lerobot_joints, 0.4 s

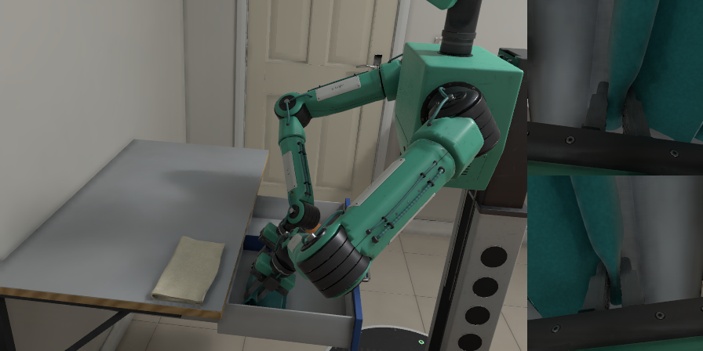R joints 69 6 -125 96 25 -71 31, 496 33 707, 57 1 -82, 82 0 57, 12. L joints 55 44 -108 111 9 -64 9, 494 193 708, 56 0 -83, -83 0 -56, 15. Torso joints 677. Base. Camera 369 1217 1523, 10 -91 -41, -99 -13 4
{"right_j1.pos": 69.1, "right_j2.pos": 5.6, "right_j3.pos": -125.3, "right_j4.pos": 95.8, "right_j5.pos": 25.4, "right_j6.pos": -71.4, "right_j7.pos": 30.7, "right_grip.pos": 11, "left_j1.pos": 55.1, "left_j2.pos": 43.7, "left_j3.pos": -108.2, "left_j4.pos": 110.6, "left_j5.pos": 8.8, "left_j6.pos": -63.7, "left_j7.pos": 9.4, "left_grip.pos": 14, "t1.pos": 677.5, "forward.pos": 0.0, "left.pos": 0.0, "turn_left.pos": 0.0}

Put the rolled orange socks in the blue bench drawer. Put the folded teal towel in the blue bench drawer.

{"right_j1.pos": 69.1, "right_j2.pos": 5.5, "right_j3.pos": -125.4, "right_j4.pos": 95.9, "right_j5.pos": 25.1, "right_j6.pos": -72.1, "right_j7.pos": 31.1, "right_grip.pos": 6, "left_j1.pos": 55.0, "left_j2.pos": 43.9, "left_j3.pos": -108.3, "left_j4.pos": 110.9, "left_j5.pos": 8.2, "left_j6.pos": -63.9, "left_j7.pos": 9.5, "left_grip.pos": 8, "t1.pos": 677.4, "forward.pos": 0.1, "left.pos": 0.0, "turn_left.pos": 0.0}
